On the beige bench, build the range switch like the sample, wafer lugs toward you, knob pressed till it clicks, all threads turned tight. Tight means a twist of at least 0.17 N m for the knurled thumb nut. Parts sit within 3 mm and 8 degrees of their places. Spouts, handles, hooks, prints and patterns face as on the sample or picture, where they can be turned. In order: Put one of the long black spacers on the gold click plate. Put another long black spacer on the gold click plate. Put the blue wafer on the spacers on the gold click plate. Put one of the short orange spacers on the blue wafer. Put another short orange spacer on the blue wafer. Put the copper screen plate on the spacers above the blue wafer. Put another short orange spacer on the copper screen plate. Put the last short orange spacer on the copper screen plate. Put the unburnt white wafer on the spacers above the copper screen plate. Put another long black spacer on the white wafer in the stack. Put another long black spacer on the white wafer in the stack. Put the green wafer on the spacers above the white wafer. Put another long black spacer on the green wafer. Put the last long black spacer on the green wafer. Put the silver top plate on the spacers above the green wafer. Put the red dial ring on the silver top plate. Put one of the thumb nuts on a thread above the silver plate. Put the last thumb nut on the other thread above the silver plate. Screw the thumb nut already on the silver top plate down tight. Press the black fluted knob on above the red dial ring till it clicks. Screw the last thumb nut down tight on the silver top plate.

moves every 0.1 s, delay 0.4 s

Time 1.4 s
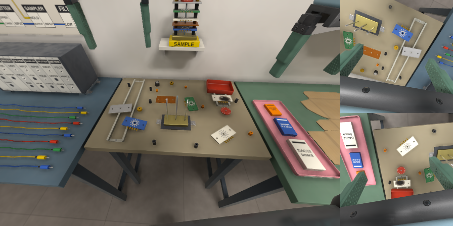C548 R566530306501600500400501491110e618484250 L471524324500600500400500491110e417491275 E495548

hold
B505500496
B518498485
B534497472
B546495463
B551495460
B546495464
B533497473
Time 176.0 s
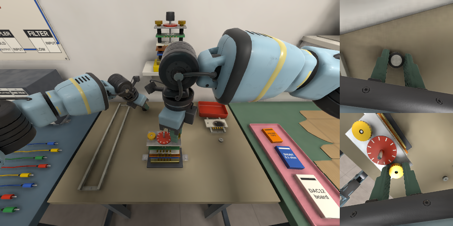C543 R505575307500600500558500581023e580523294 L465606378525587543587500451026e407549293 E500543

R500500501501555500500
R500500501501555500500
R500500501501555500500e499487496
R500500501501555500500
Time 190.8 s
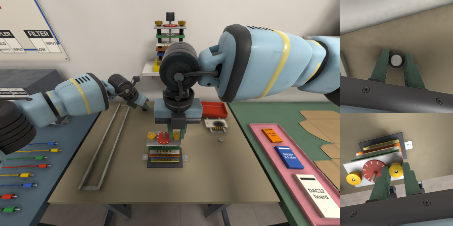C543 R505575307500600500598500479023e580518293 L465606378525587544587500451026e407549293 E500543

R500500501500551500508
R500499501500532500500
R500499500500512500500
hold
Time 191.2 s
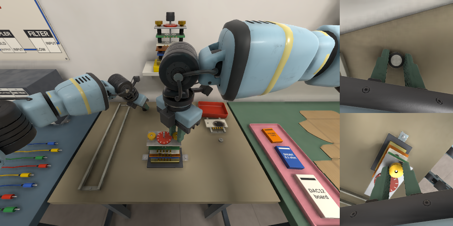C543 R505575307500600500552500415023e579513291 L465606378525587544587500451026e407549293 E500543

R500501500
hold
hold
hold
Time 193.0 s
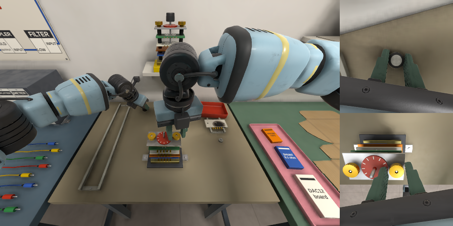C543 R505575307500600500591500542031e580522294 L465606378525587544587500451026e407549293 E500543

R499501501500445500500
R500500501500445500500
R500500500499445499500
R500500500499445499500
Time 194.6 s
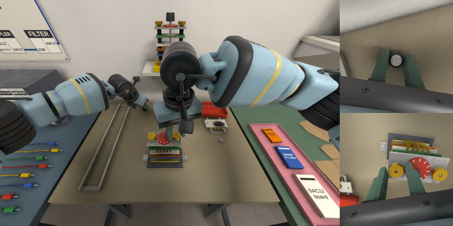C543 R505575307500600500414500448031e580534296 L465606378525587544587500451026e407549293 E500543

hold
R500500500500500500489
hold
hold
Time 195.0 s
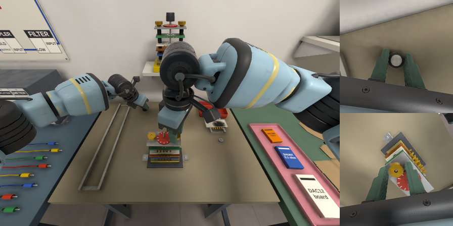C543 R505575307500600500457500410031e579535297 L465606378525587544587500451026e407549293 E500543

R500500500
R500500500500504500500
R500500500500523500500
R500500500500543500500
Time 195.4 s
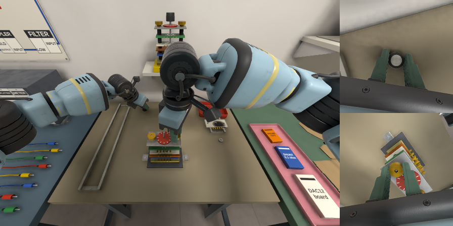C543 R505575307500600500458500409023e579535296 L465606378525587543587500451026e407549293 E500543

R500500500501553500500e502493499
R500500500501555500500
R500500500500555500500
R500500499500555500500
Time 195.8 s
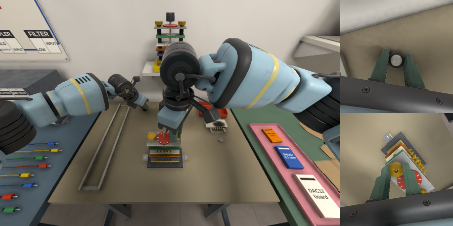C543 R505575307500600500446500416023e579535296 L465606378525587543587500451026e407549293 E500543

R500500499500555500500e500492499
R499500499500555500500
R499500499500555500500
R499500499500554500500
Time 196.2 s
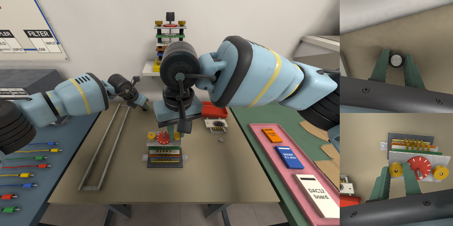C543 R505575307500600500400500490023e579532296 L465606378525587543587500451026e407549293 E500543

R499500500501554501500e502492498
R499500500501555501500
R499500500500555500500
R499500500500555500500
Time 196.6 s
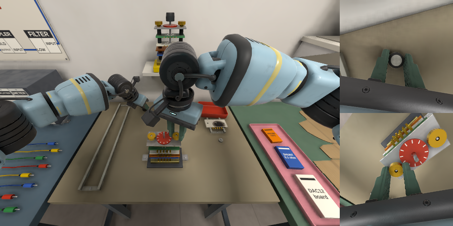C543 R505575307501600500424500565023e580530296 L465606378525587544587500451026e407549293 E500543

R499500500501555500500e501491498
R499500500501555501500
R499500501501555500500
R499500501501555500500
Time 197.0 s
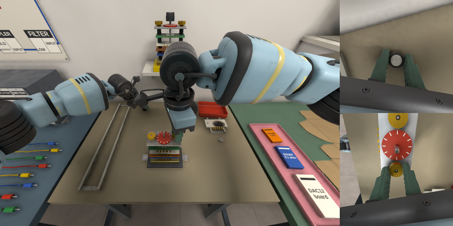C543 R505575307501600500495500600023e580527295 L465606378525587544587500451026e407549293 E500543

R499500501501555500500e501488497
R499500501501555500500
R499500501501555500500
R499500501501555500500
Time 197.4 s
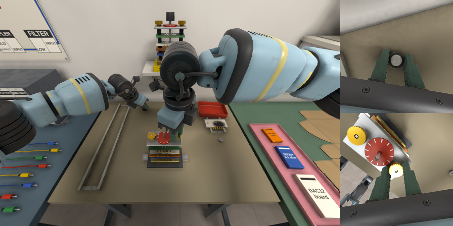C543 R505575307500600499569500572023e580524294 L465606378525587544587500451026e407549293 E500543

R500500501501555500500
R500500501501555500500e499487496
R500500501501555500500
R500500501501555500500
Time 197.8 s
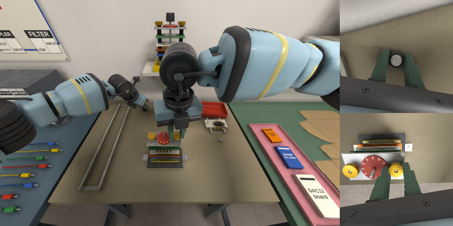C543 R505575307500600499600500500023e580520293 L465606378525587544587500451026e407549293 E500543

R500500501501555500500
R501500501501551499508
R501500501500532500500
R500500501500512500500
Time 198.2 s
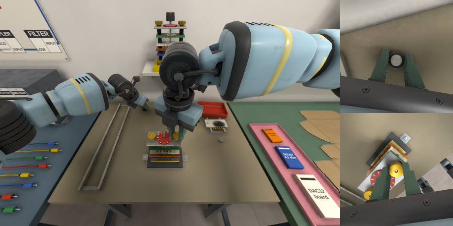C543 R505575307500600500568500427023e580515292 L465606378525587544587500451026e407549293 E500543

hold
hold
hold
R500500500500477500500
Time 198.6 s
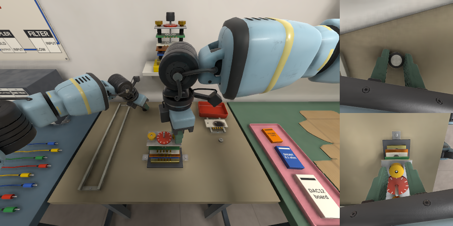C543 R505575307500600500516500401031e579512291 L465606378525587544587500451026e407549293 E500543

R500500500500455500500e501506502
R500500500499446500500
R500500500499445500500
R500500500500445500500
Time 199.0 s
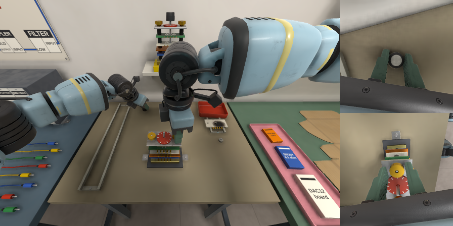C543 R505575307500600500519500402031e579513291 L465606378525587544587500451026e407549293 E500543

R500500500500445500500
R500500500499445500500
R500500500499445500500
R500500501500445500500e500507502
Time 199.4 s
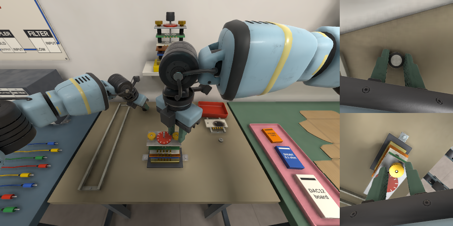C543 R505575307500600500584500445031e580517293 L465606378525587543587500451026e407549293 E500543

R499501500500444500500
R500500500500445500500
R500500500499445500500
R500500501499445500500
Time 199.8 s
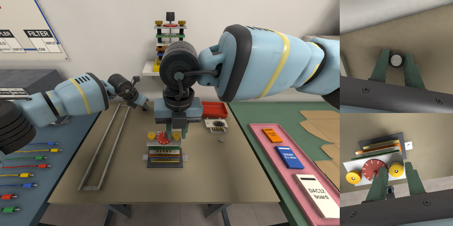C543 R505575307500600500597500523031e580521294 L465606378525587544587500451026e407549293 E500543

R499501500500445500500e500505501
R500501500500445500500
R500500500500445500500
R500499501499445500500
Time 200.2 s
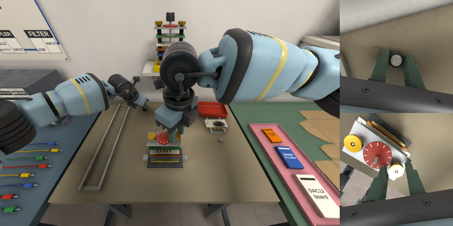C543 R505575307500600500558500581031e580525295 L465606378525587544587500451026e407549293 E500543

R500500500499445499500
R500500500500445500500
R500500500500445500500
R500501500499445500500e499505501
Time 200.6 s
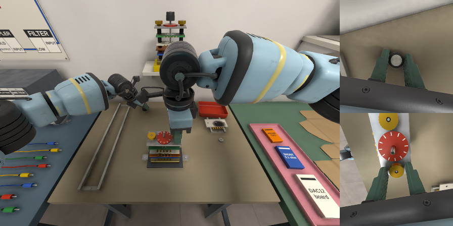C543 R505575307500600500471500596031e580528295 L465606378525587543587500451026e407548293 E500543

R500500500499445500500
R500500501500445500500
R500500501500445500500
R500501500500444500500e500503500
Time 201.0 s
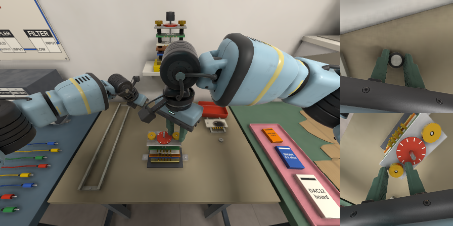C543 R505575307500600500410500545031e580531296 L465606378525587543587500451026e407549293 E500543

R500500500500445499500
R500500500500445499500
R500502500499449500500
R499500500499467500500
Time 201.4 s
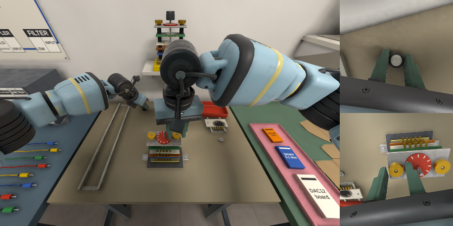C543 R505575307500600500406500465031e580533296 L465605378525587544587500451026e407548293 E500543

hold
R500500500500498500500
R500500500500500500486
hold
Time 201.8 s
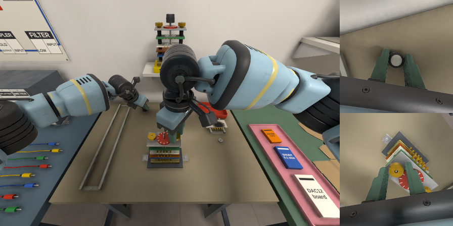C543 R505576307500600500450500413031e579536297 L465607379525587544587500451026e407549293 E500543

R500500500
hold
R500500500500504500500
R500500500500521500500
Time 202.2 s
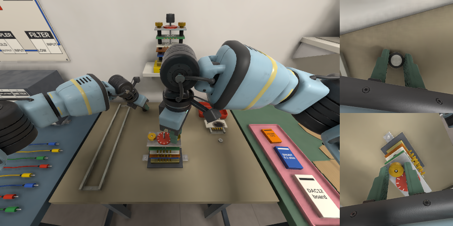C543 R505576307500600500460500408023e579536297 L465607379525587544587500451026e407549293 E500543

R500500500500540500500
R500500500501549500500
R500500500501551500500e502492499
R500500500501551500500
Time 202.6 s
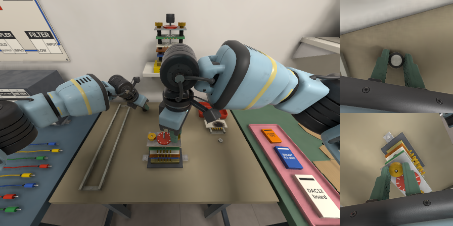C543 R505576307500600500455500411022e579536297 L465607379525587544587500451026e407549293 E500543

R500500500500551500500
R500500500500551500500
R499500500500551500500
R499500500501551500500e501492499
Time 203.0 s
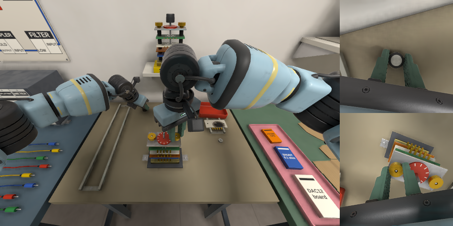C543 R505576307500600500407500463022e579533296 L465606379525587544587500451026e407549293 E500543

R499500500501551500500
R499500500501551500500
R499500500500551500500
R499500500500551500500
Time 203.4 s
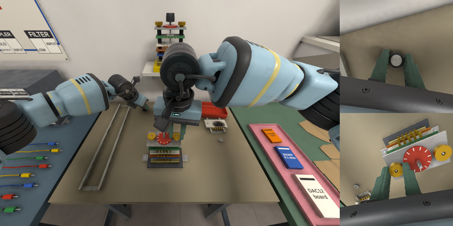C543 R505576307500600500407500536022e580531296 L465606378525587544587500451026e407549293 E500543

R499500500501551501500e502491498
R499500500501551500500
R499500500501551500500
R499500500501551500500
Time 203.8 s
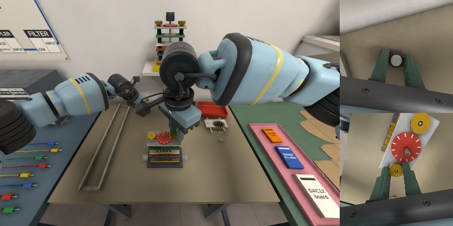C543 R505575307500600500448500586022e580529296 L465606378525587544587500451026e407549293 E500543

R499500501501551500500
R499500501501551500500e500491498
R499500501501551500500
R499500501501551500500
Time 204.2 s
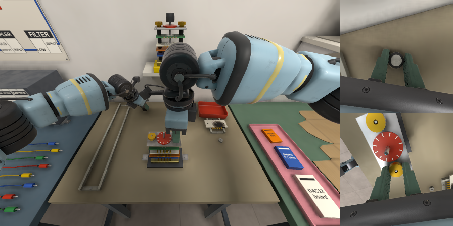C543 R505576307500600500521500598022e580526295 L465606379525587544587500451026e407549293 E500543

R499500501501548500500
R499500501501531500500
R500500501501513500500
hold
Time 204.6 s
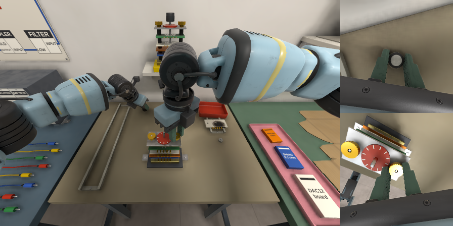C543 R505575307500600499582500557022e580523294 L465606378525587544587500451026e407549293 E500543

hold
R500500500500501500512
hold
hold
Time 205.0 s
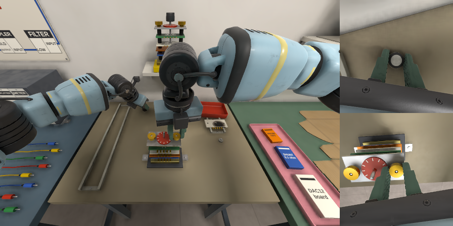C543 R505575307500600500599500515023e580522294 L465606378525587544587500451026e407549293 E500543

hold
hold
hold
R500493499e500493498 L500495500
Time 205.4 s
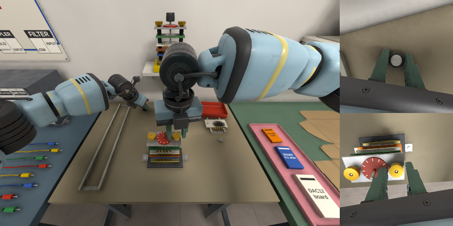C543 R505575307500600500599500515035e580522294 L465606378525587544587500451026e407549293 E500543

R502486498 L499489498
R513479500503499501500 L494482489
R527478503507498501500 L488481477
R541487508512497502500 L489482465
R550500513514496503500 L494484457500499500500
